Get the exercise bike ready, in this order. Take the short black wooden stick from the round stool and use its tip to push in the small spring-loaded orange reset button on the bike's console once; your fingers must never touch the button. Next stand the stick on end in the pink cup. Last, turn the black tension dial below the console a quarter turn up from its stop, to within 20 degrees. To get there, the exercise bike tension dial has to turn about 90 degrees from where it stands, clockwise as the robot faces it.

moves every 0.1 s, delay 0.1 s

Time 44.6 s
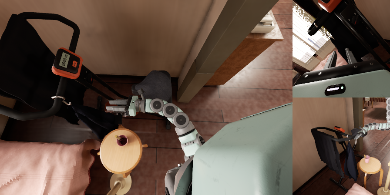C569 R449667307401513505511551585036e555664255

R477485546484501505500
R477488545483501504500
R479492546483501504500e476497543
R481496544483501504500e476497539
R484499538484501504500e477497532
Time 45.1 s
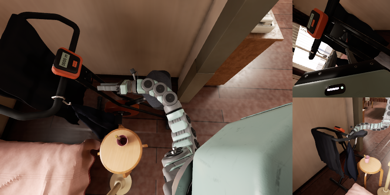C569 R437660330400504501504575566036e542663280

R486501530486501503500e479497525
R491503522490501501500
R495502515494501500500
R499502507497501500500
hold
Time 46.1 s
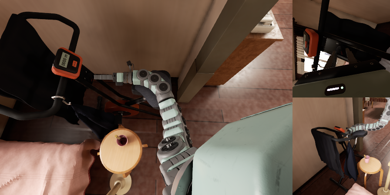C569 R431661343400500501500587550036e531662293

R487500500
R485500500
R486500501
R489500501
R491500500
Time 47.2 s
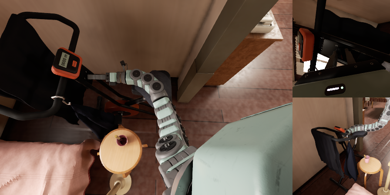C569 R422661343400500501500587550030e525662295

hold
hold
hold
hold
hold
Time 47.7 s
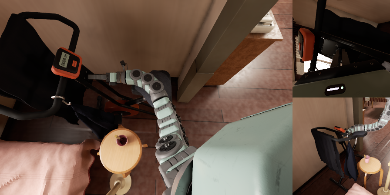C569 R422661343400500501500587550008e525662295

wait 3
R496500501492500500500
R496500501482500500500
R496500501475500500500
R497500501470500500500
R496500501466500500500
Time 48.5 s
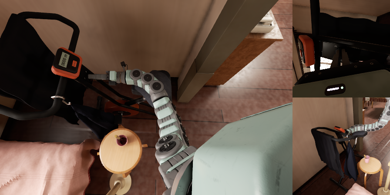C569 R422661343400500501500596530008e525662295

R496500501463500500500
R496500501461500501500
R497499501460500501500
R497499501460500500500
R496499501461500500500e503494503
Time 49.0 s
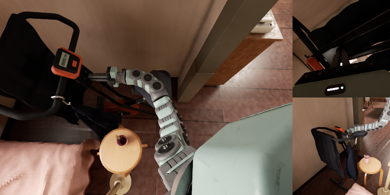C569 R422661343400500501499593463008e526661295

R496498501464501501500e503494502
R496498501467501501500e501495502
R496498501472500500500e500497501
R497498502478500500520e499498501
R497498502487501500500
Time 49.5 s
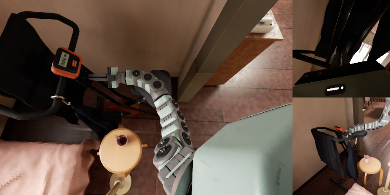C569 R422661343400500501499554416008e527659296

hold
R496497502499500500500
hold
hold
hold
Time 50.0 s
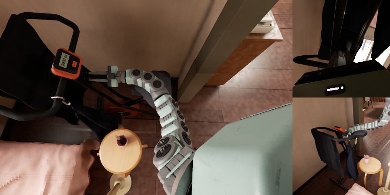C569 R422661344400500501499544410027e527658297

hold
R501500498
R507500497500500500512
R519501499
R529501500500500500522
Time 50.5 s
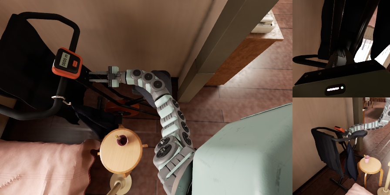C569 R423661343400500501499544410028e529659296

R533500500
R531500499
R524500500
R515499500
R506499501
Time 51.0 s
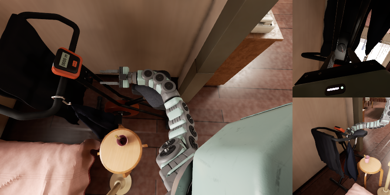C569 R438661342400500501499544410050e540658293

R502500501
hold
hold
hold
hold
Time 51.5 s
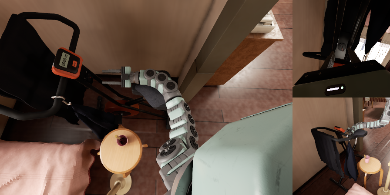C569 R440661343400500501499544410050e541658293

hold
hold
hold
hold
hold
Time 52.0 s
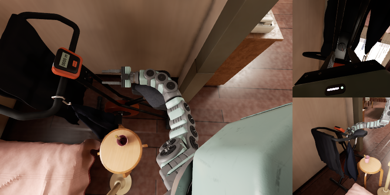C569 R440661343400500501499544410050e541658293

done
